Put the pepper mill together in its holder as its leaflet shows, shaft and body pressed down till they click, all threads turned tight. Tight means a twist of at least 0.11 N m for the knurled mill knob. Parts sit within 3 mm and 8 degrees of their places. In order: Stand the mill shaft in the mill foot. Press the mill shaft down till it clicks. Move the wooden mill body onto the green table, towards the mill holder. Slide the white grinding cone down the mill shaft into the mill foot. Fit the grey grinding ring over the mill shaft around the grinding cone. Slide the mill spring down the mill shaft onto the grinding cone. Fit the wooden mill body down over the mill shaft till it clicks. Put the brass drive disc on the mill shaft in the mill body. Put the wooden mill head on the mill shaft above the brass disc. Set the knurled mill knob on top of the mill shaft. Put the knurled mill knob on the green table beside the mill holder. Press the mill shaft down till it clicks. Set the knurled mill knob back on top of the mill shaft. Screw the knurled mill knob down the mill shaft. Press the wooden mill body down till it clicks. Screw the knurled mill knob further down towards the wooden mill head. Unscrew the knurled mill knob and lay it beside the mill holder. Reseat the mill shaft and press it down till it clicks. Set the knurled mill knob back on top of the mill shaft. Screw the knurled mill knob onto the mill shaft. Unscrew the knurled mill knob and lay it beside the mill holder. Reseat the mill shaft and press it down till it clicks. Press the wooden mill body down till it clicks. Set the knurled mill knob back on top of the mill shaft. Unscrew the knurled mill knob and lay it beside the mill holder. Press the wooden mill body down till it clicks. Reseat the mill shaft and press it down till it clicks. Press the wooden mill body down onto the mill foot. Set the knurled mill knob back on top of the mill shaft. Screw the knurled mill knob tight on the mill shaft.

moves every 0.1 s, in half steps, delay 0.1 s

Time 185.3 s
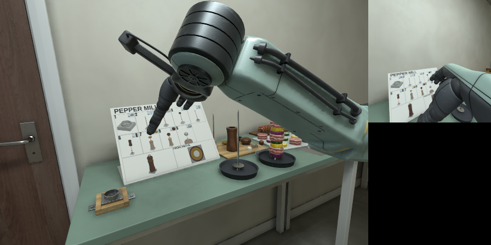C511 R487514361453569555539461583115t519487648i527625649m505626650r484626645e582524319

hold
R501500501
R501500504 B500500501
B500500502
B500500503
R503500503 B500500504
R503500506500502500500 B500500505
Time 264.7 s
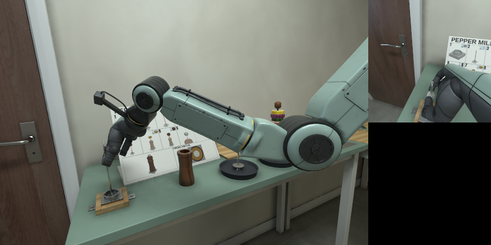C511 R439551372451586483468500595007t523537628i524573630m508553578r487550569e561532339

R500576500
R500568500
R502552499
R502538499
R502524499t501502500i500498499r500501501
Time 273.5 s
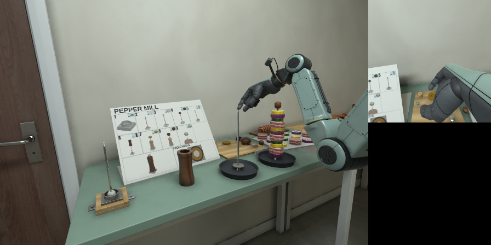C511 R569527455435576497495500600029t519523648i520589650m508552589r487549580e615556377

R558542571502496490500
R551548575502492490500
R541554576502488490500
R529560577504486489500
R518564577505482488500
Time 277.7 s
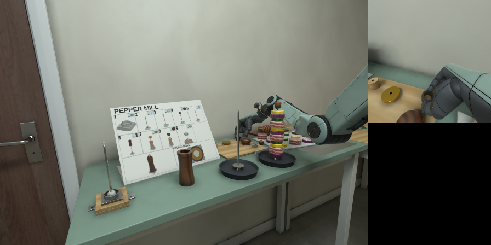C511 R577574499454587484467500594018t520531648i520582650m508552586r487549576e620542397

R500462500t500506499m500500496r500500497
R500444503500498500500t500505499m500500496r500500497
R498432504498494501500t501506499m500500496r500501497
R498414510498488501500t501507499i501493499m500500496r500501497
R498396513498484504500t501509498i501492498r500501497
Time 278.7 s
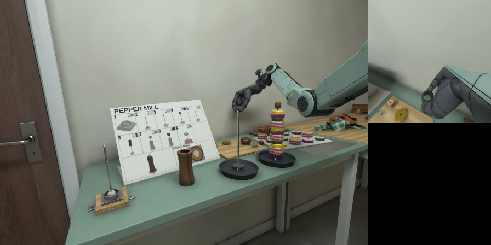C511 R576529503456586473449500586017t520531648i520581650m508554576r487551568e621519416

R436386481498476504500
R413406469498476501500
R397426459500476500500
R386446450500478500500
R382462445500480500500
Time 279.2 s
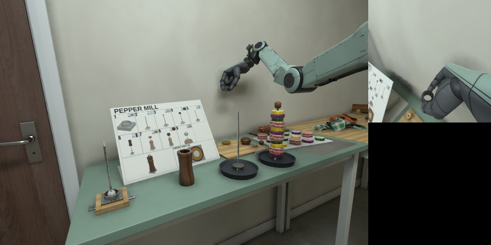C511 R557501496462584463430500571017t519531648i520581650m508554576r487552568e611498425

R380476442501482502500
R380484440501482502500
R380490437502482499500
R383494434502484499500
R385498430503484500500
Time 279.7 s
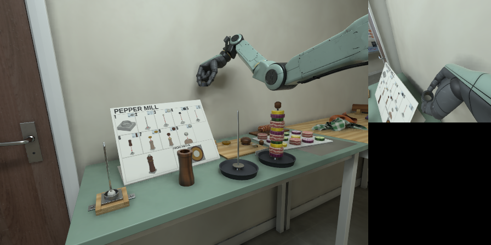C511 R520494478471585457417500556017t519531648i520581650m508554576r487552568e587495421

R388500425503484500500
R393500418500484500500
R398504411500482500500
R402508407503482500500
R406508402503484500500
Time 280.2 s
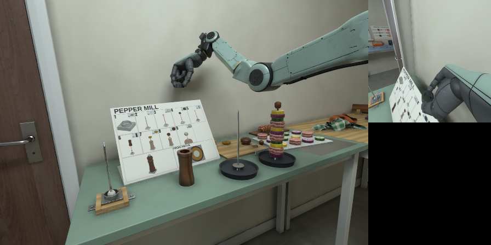C511 R493495457478586454410500543017t519531648i520581650m508554576r487552568e571495413

R414510397500484500500
R422514393500484500500
R428520388500484500500
R432520387501484502500
R435522384501484502500
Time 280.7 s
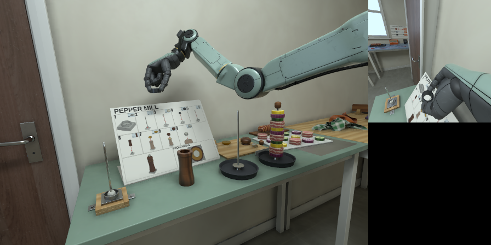C511 R468499425487587452404500527017t519531648i520581650m508554576r487552568e554502396

R437524383500484500500
R438528382500484500500
R438530385500484500500
R442536392500484500500
R447542401500484500500
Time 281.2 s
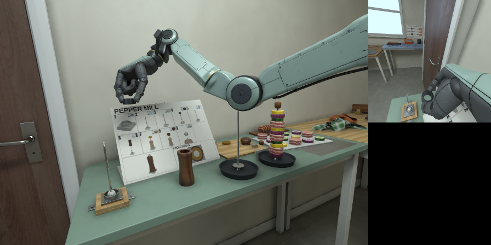C511 R451507392495587452401500511017t519531648i520581650m508554576r487552568e543508379

R457548419500486500500
R467552436501490502500
R476552457501492502500
R485548473
R494536487498498501500
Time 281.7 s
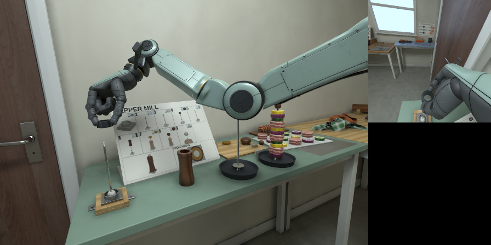C511 R442520374500588452400500500017t519531648i520581650m508554576r487552568e540511371

R499526496
R501514502
R501504502t502512497
hold
hold
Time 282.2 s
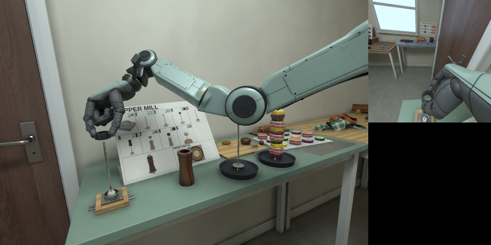C511 R441526373500587452400500499017t520531648i520581650m508554576r487552568e541514369

hold
R500508500
R498516501
R497516500
R500514500
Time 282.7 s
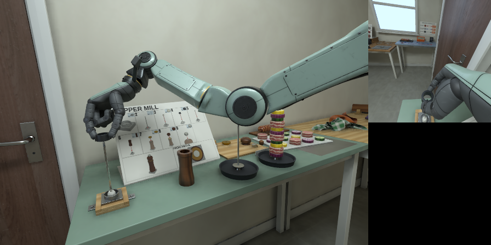C511 R440529373500587452400500499017t520531648i520581650m508554576r487552568e541515369

R500518500
R500526500
R500540500
R500556500
R500568500
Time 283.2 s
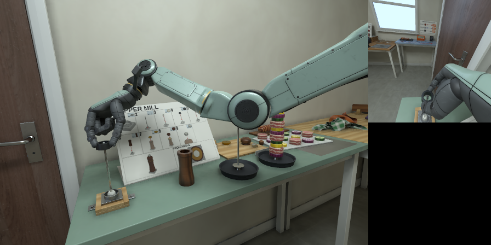C511 R440535373500588452400500499017t520531648i520581650m508554576r487552568e542517369

R502576499
R500578500
R501576502
R501566502
R502556499
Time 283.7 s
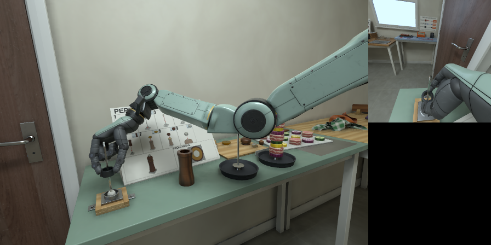C511 R440558373501587451400500499017t520531648i520581650m508554576r487552568e546524367

R502542499
R500530500
R500520500
R500514500
R500510500
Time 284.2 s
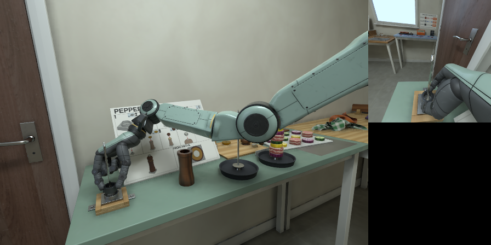C511 R440568373500587452400500499017t520531648i520581650m508554576r487552568e547525366

R502508499
R502504499500494500500
R501500502500492500500
R500500503500500500500
R500500503500510500500
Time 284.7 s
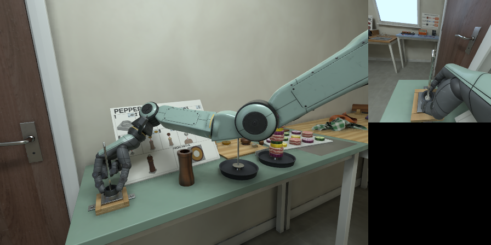C511 R441569373502587451400500496017t520531648i520581650m508554576r487552568e546524367

R500500500500512500500
R499500498500508500500
R497502497500496500500
R499500498500486500500
hold
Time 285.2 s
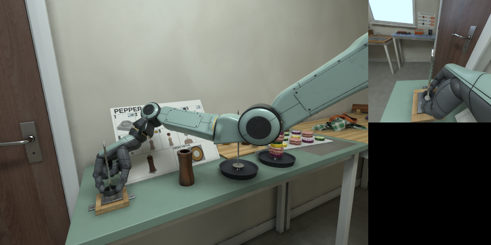C511 R440569372500587451400500499017t520531648i520580650m508554576r487552568e546524367

R503500500
R504500502501506502500
R501500502500514500500
R500504500500506500500
R500506500500496500500
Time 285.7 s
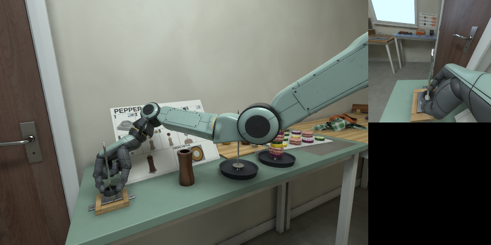C511 R440570373499587451400500502017t520531648i520581650m508554576r487552568e548527366

R498504501500494500500
hold
hold
hold
Rt500506499i501494499
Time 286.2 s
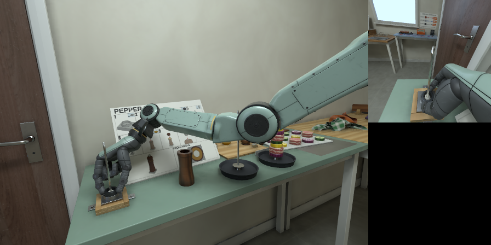C511 R440571373500588452400500499017t521531648i520581650m508554576r487552568e547525366

Rt500499500i500499500
Ri500501500
hold
Rt500499500i500501500
Ri500501500
Rt500495500i499505500m500500501r500500501
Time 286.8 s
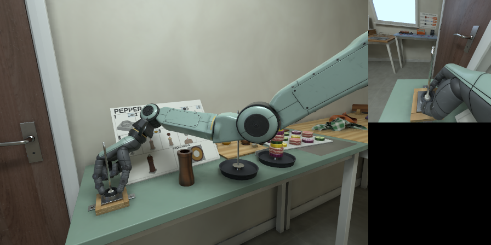C511 R440571373500588452400500499020t520529648i520582650m508554576r487552568e547525366

Rt500495500i500507500m500499506r500498505
Ri500505500m500500507r500497508
Rt499498500i500502500m500500507r500497508
Rm500500507r500499506
Rm500499506r500499504
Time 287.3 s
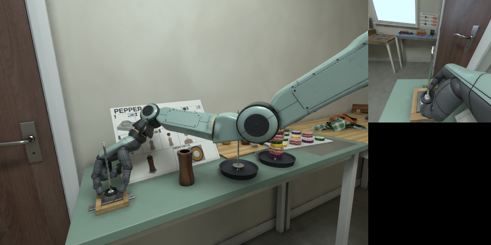C511 R440571373500588452400500499028t520524648i520589650m508553583r487549575e547525366

hold
hold
R500480500500502500500t500503500i500497500r500500501
R501460502500506500500t500507500i500493500
R504446505497514500500t500504500i501490500
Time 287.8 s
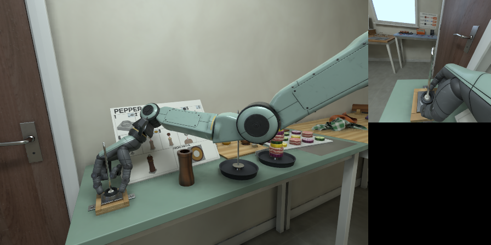C511 R440567373500588452400500500026t519525648i520587650m508552589r487548579e548526366

R507438508496524501500t500503500i500495500m499500501
R508430512496530501500t500503500i501496500
R509426513494534500500i500498500
R512418524493534501500t500503500
R520416536491532502500t500501500i500498500
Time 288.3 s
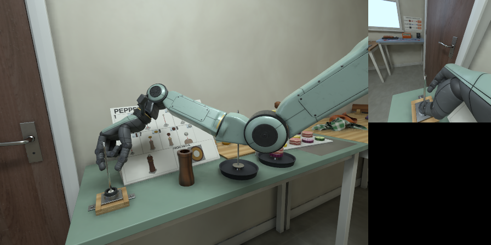C511 R442551375487586450403499524016t520531648i521580650m508552590r487548580e552532364

R527416550490528503500t500505499i501494499m500500498r500500498
R534422561490524503500t500502500i499500500m500501500r500501500
R539428567490524503500t500503499i500497499
R545432564491524505500t499499501i499503501r500500501
R558440561491526505500i500502500m500500501
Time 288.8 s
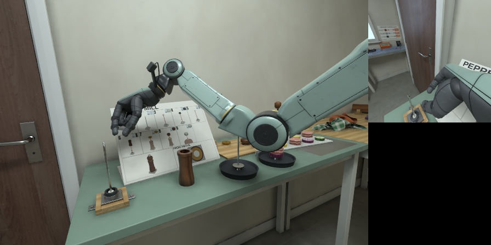C511 R449528390470580449413499550011t520535648i521577650m508553589r487549579e555533370

R569448556491530505500t500499501
R575458551492534507500
R579468546494534505500
R581476539495534504500
R582482535495534504500
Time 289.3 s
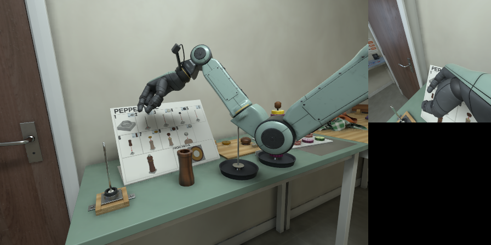C511 R469514406448574457435499576013t520534649i521579650m508553590r487548580e567540374

R584488536495534504500
R583492539497534503500
R583496542498534501500
R583498542497536500500
R582502543497536500500
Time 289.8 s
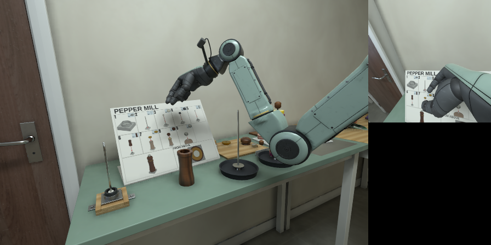C511 R490510417434570473461499592013t520534649i521579650m508553590r487548580e576546373

R582506546499536498500
R583508548499536498500
R581510549500536497500
R580514550500536497500
R580518550500536497500
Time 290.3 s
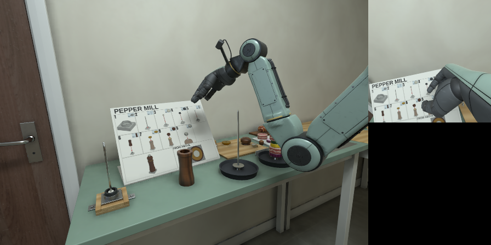C511 R513511431428570496495500600013t520534649i521579650m508553590r487548580e584551372

R577528553500536497500
R574542553500534497500
R566558549500532497500
R557572548502528499500
R545582543502522499500
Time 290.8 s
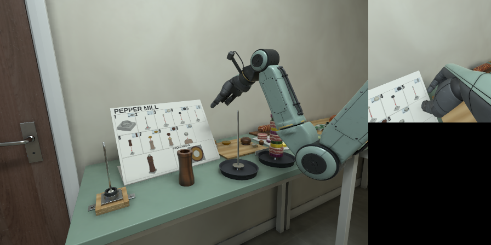C511 R536523447432570521530501595013t520534649i521579650m508553590r487548580e597558365

R535592538502518499500
R524598532501514502500
R516602528501512502500
R510598523503508500500
R504590517503504500500
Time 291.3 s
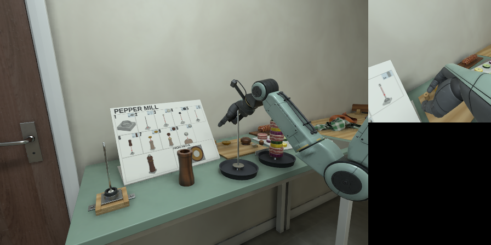C511 R544548457435569531543501590013t520534649i521579650m508553590r487548580e607564352

R500578513501502502500
R499564508501502502500
R500546506
R498530504
R498514501
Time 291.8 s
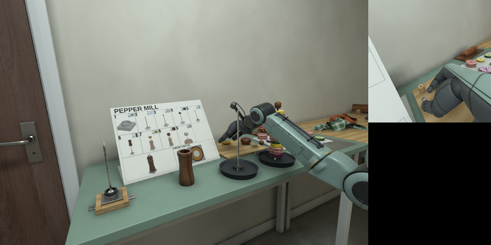C511 R544565460435568533545500590013t520534649i521579650m508553590r487548580e611566346

R500506500
hold
R500500500
hold
hold
R486504515
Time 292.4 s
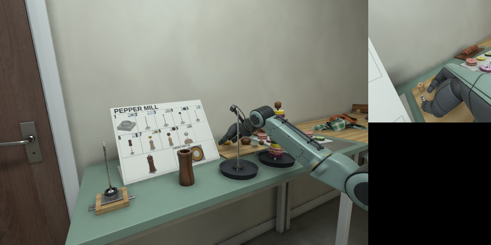C511 R544566460435568533545500589013t520534649i521579650m508553590r487548580e611566346

R475510529
R475522529
R481530521
R491526511
R498520501
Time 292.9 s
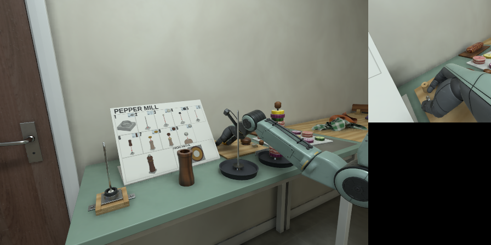C511 R538572467435568533544500590013t520534649i521579650m508553590r487548580e608565350

R502514499
R500504500
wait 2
Rt500503500
Rt500506500i500497501
hold
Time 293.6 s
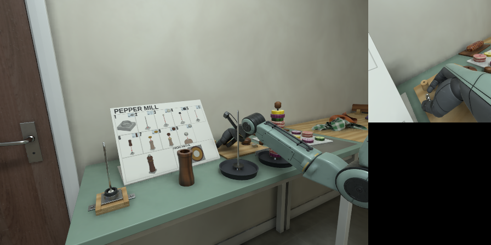C511 R538574467435568533545500589010t520536649i521578650m508553590r487548580e608565350

Rt500505500i500495500
Rt500505500i501493500
Rt500505500i501493500
Rt500505500i501494500
Rt500501499i500497499
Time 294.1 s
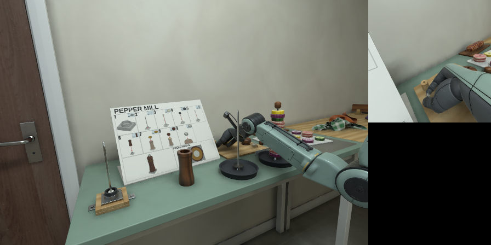C511 R538574467435568533545500589000t520543649i522571651m508553590r487548580e608565350

Rt500505498i500494498m500500499r500500499
Rt500508497i501491497m500499496r500500496
R500498500t501511497i502490497
R500482500m500500496r500500496
R500464500i502490497m500500496r500500497
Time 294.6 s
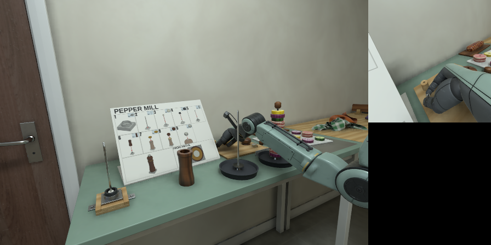C511 R538573467435568533545500589000t519544648i522569650m508552586r487549576e608565350

R502452499t502510497m500500496r500500497
R503442497500498500500m500500496r500500497
R505426496499496498500m500500496r500501497
R505412493499496498500
R506402492499496498500m500500496r500501497
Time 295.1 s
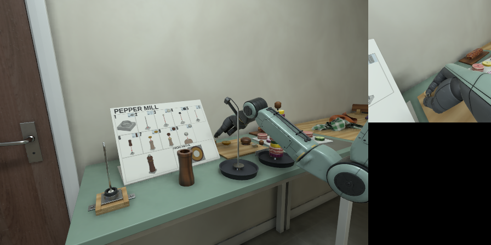C511 R539556466435569531543500590000t519544648i522569651m508552580r487549571e606564354

R505400490497494497500
R498400483497492497500
R489402475499490498500t503510497m500501498r500501498
R473412462499486498500
R460426450499482498500
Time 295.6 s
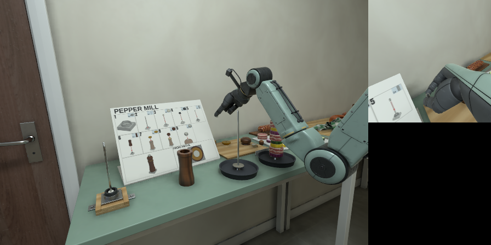C511 R537527459433570525536500593000t520544648i522569651m508553576r487551568e596557368

R445444439500480500500
R436458434501478502500
R432472432500478503500
R430478431500480503500
R429484432500480503500
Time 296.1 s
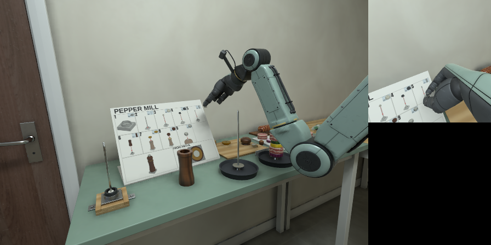C511 R520516440429569513517500598000t520544648i522569651m508553576r487551567e587554369

R427486433500480503500
R426486432498482501500
R424486433498484501500
R426488435500484500500
R426488435500484500500
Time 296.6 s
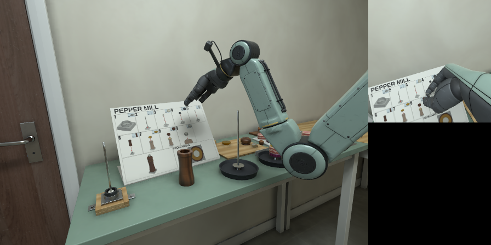C511 R499513421427569501501500600000t520544648i522569651m508553576r487551567e577551363

R423488434500484503500
R423490434500486503500
R424492436500486500500
R423490437500486500500
R423494437498486501500
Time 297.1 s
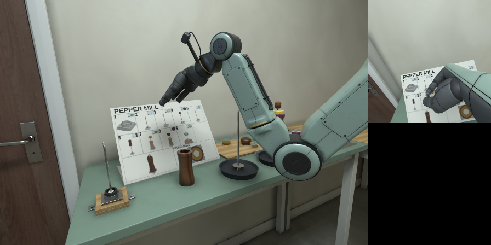C511 R480510404428569492489500599000t520544648i522569651m508553576r487551567e568548358

R421496436498486501500
R421500436500486500500
R423504434501486502500
R424514436500488503500
R427522439498488501500
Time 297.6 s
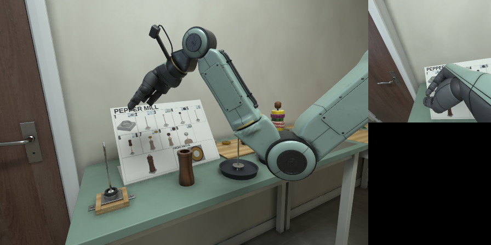C511 R455511383429568482475500597000t520544648i522569651m508553576r487551567e557543349

R436534447500490500500
R448544458501492502500t504509497m500501500r500501500
R464548470500494503500
R477546483498496501500
R489538491
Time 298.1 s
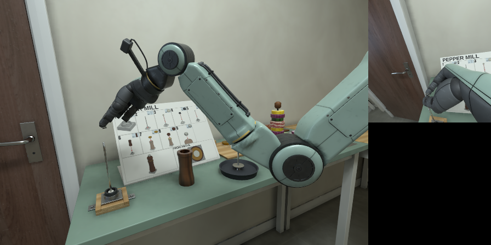C511 R442522372431568476468500595000t522544648i522569651m508554576r487552567e557544344

R497526497
R501514502t501510497
R501504502
hold
hold
